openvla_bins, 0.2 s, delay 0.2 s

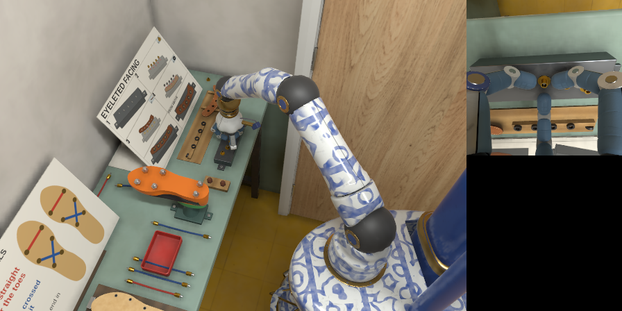R -9 -50 1449, 3 58 81, -76 54 -36, 21, tips 0 -19 132, 16 9 133, -16 9 132. Base. Camera 1178, -3 -58 -81

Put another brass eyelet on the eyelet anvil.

128 122 120 132 127 132 41 128 128 128 128 128 128 128 128 128 128 128 128
